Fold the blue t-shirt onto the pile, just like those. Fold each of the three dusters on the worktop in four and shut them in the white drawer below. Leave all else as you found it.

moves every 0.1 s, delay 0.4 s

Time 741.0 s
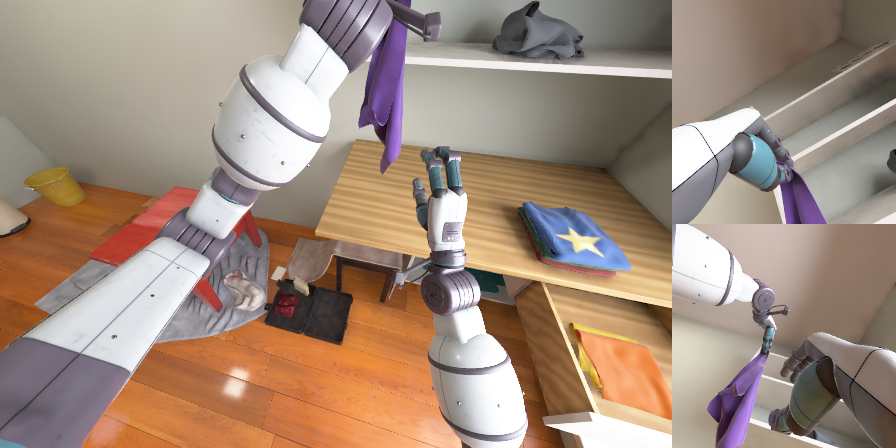C546 R547566353492483598500402482059t522518653i530597655m506598655e573656207 L529492394534526590491596475000t521451653i530436655m506440654e430588322 E500546

hold
hold
hold
hold
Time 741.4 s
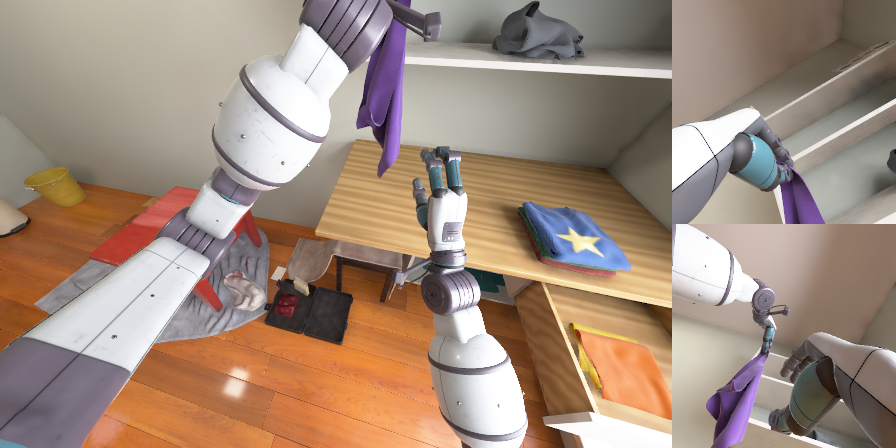C546 R547566353492483598500402482059t522518653i530597655m506598655e573656207 L529492394534526590491596475000t521451653i530436655m506440654e431588322 E500546

hold
hold
hold
hold
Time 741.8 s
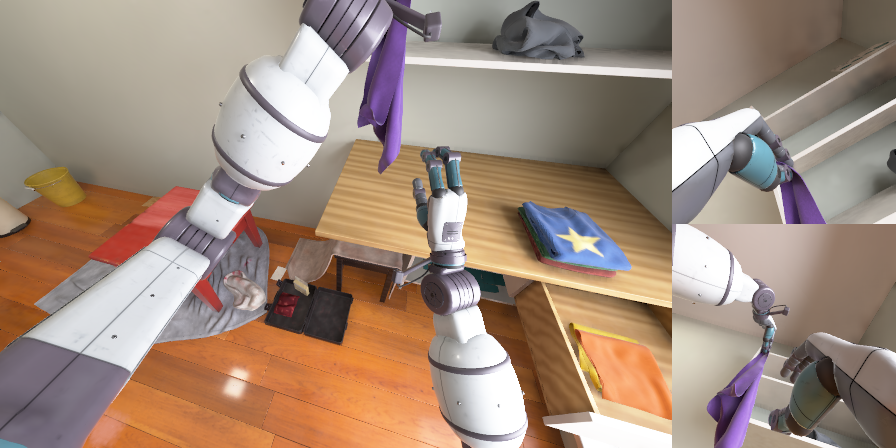C546 R547566353492483598500402482059t522518653i530597655m506598655e573656207 L529492394534526590491596475000t521451653i530436655m506440654e431588322 E500546

hold
hold
hold
hold
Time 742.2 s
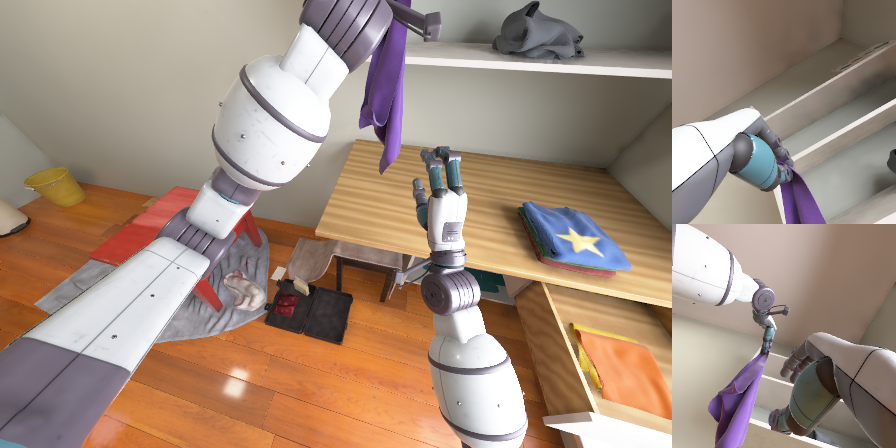C546 R547566353492483598500402482059t522518653i530597655m506598655e573656207 L529492394534526590491596475000t521451653i530436655m506440654e431588322 E500546

hold
hold
hold
hold
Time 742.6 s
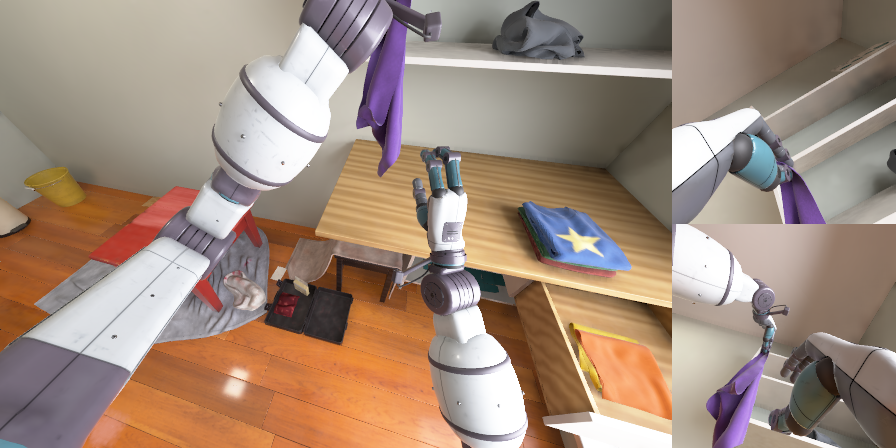C546 R547566353492483598500402482059t522518653i530597655m506598655e573656207 L529492394534526590491596475000t521451653i530436655m506440654e431588322 E500546

hold
hold
hold
hold
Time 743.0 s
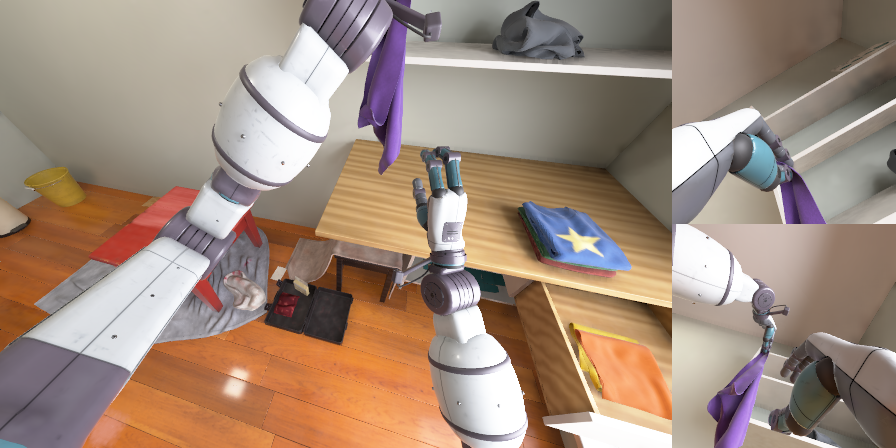C546 R547566353492483598500402482059t522518653i530597655m506598655e573656207 L529492394534526590491596475000t521451653i530436655m506440654e431588322 E500546

hold
hold
hold
hold
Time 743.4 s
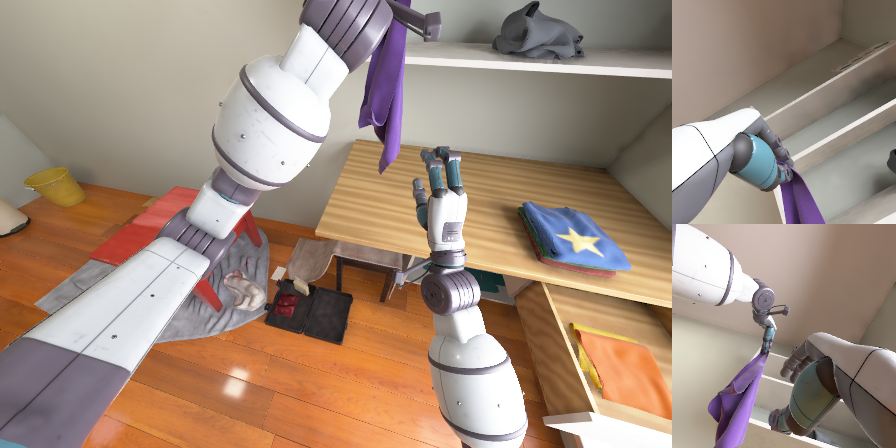C546 R547566353492483598500402482059t522518653i530597655m506598655e573656207 L529492394534526590491596475000t521451653i530436655m506440654e431588322 E500546

hold
hold
hold
hold
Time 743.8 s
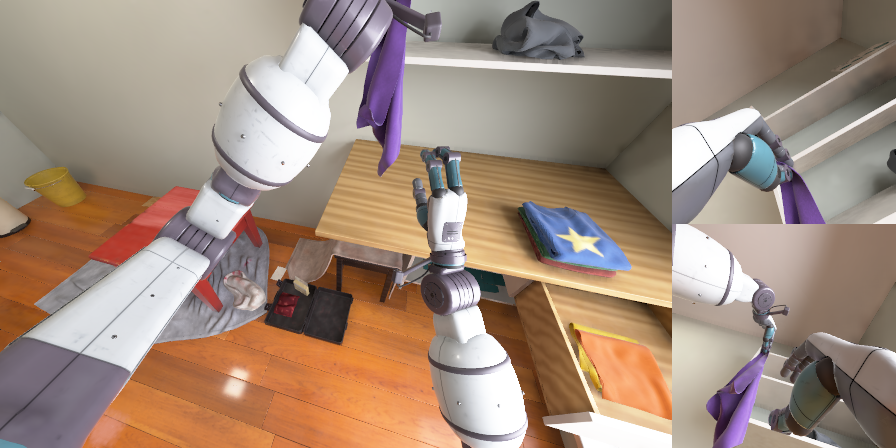C546 R547566353492483598500402482059t522518653i530597655m506598655e573656207 L529492394534526590491596475000t521451653i530436655m506440654e431588322 E500546

hold
hold
hold
hold
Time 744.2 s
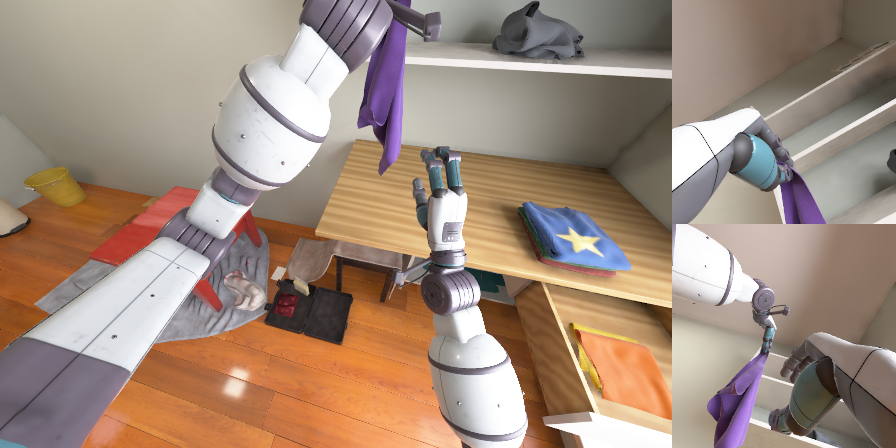C546 R547566353492483598500402482059t522518653i530597655m506598655e573656207 L529492394534526590491596475000t521451653i530436655m506440654e431588322 E500546

hold
hold
hold
hold
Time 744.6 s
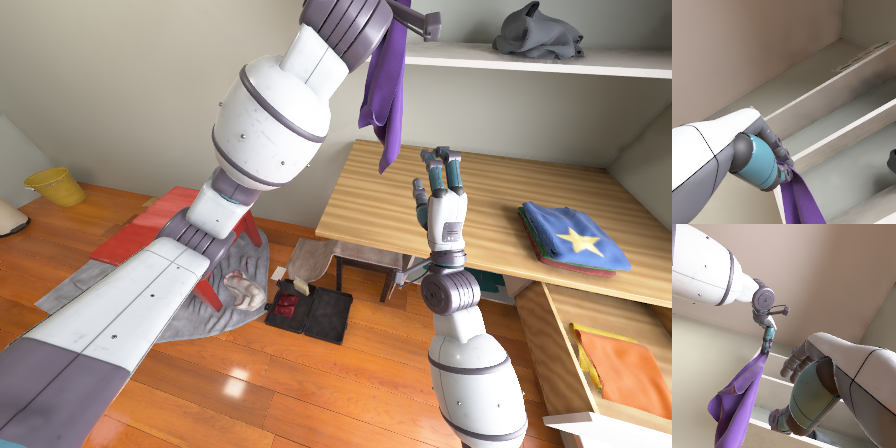C546 R547566353492483598500402482059t522518653i530597655m506598655e573656207 L529492394534526590491596475000t521451653i530436655m506440654e431588322 E500546

hold
hold
hold
hold
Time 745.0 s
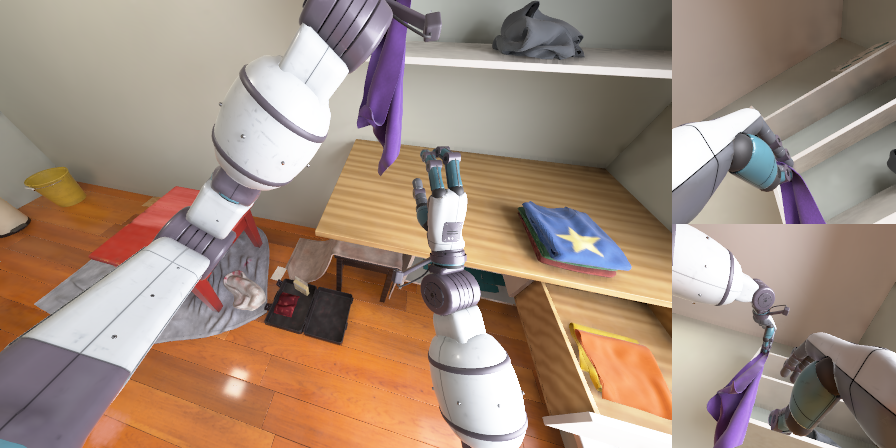C546 R547566353492483598500402482059t522518653i530597655m506598655e573656207 L529492394534526590491596475000t521451653i530436655m506440654e431588322 E500546

hold
hold
hold
hold
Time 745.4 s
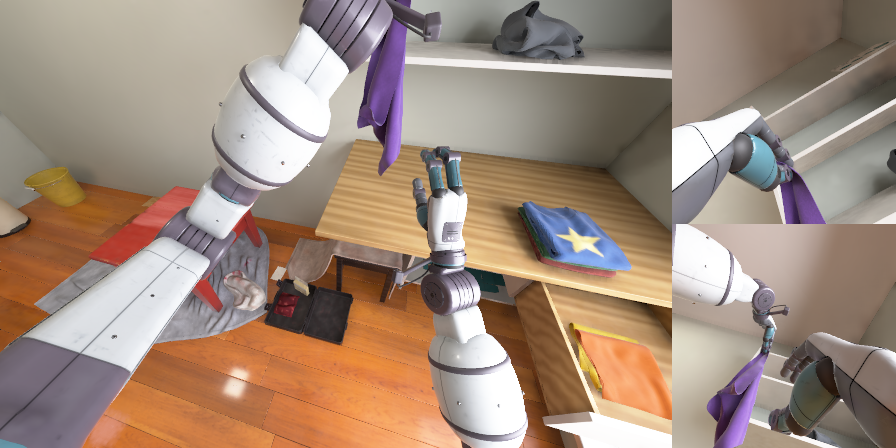C546 R547566353492483598500402482059t522518653i530597655m506598655e573656207 L529492394534526590491596475000t521451653i530436655m506440654e431588322 E500546

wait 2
R500499500
R497495502498500500500
R493490503496499500500
R490487504494499501500
R489487504494499501500
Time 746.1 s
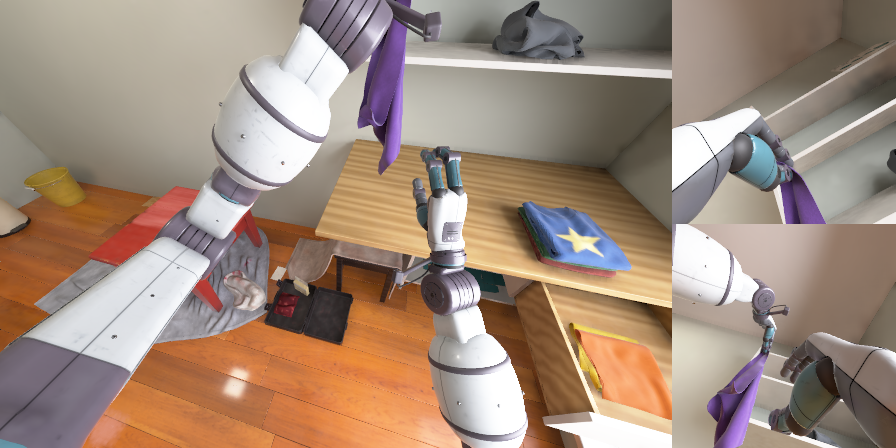C546 R547566353492483598500402483059t522518653i530597655m506598655e573656207 L529492394534526590491596475000t521451653i530436655m506440654e431588322 E500546

R489486505494499501500
R489486506493498500500
R489486507493498501500
R489486508493498501500
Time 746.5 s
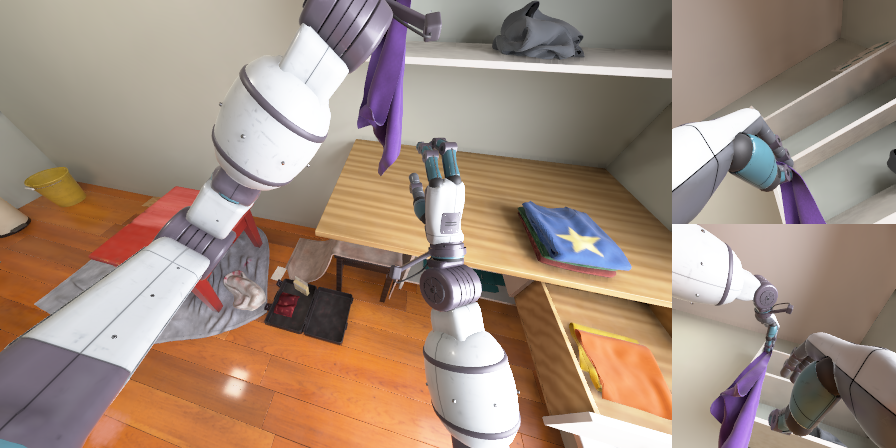C546 R544562355491489599501401489059t522518653i530597655m506598655e568657210 L529492394534526590491596475000t521451653i530436655m506440654e430588322 E500546

R489486508492498501500
R489486509492498500500e473498526
R489487510492498501500e480497528
R490488511491498501500e486496529
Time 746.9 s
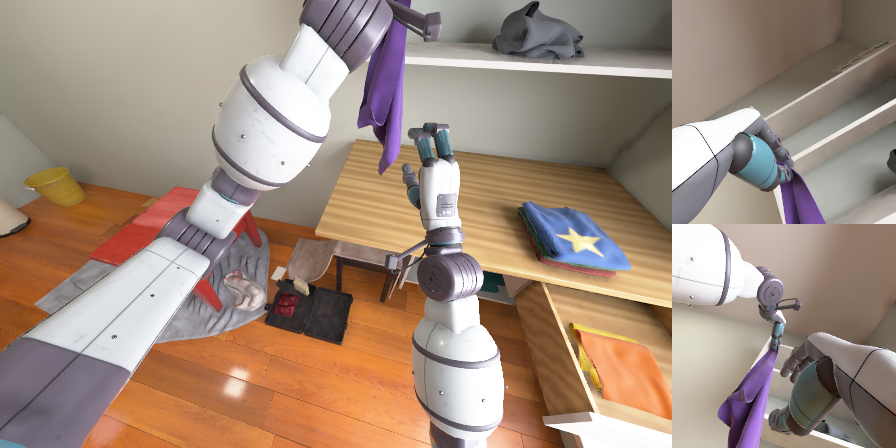C546 R540557357489498599502400498059t522518653i530597655m506598655e555658216 L529492394534526590491596475000t521451653i530436655m506440654e430588322 E500546

R491488512491497501500e490494530
R491489512491497501500e496494531
R491491513490498501500e502493532
R491492513490498500500e507493534
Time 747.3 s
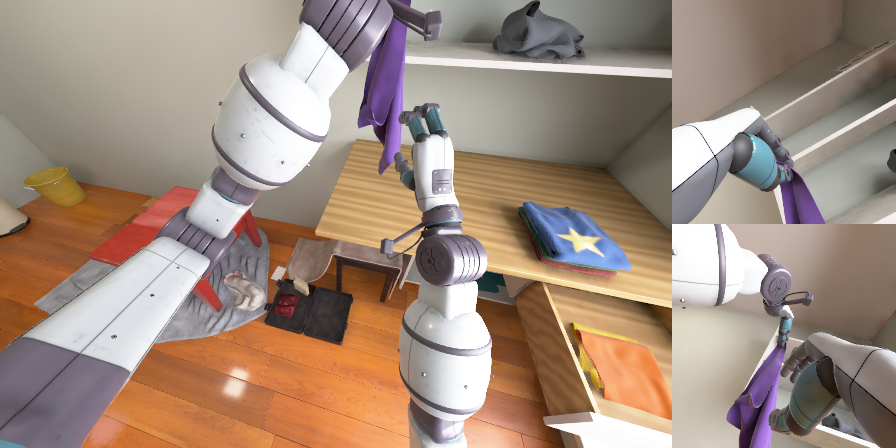C546 R535552361486509599503401510059t522518653i530597655m506598655e544657227 L529492393534526590491596475000t521451653i530436655m506440654e431587322 E500546

R492492514490498500500e511492534
R493494515490497501500e516491534
R493495515490497501500e520489534
R494497515491498501500e523489532
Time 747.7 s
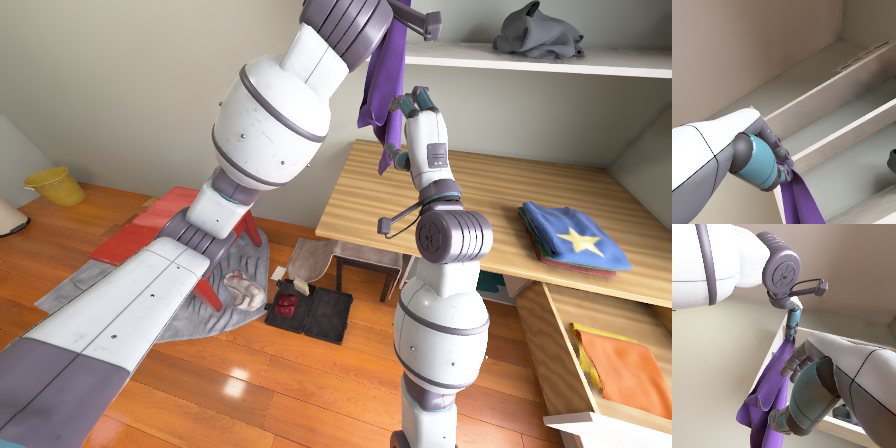C546 R531549367482523596504403524059t522518653i530597655m506598655e542655240 L529492393534526590491596475000t521451653i530436655m506440654e431588322 E500546

R495499517494499500500e526491525
R496502520e528492518
R497504522e528493513
R498506522e527494510
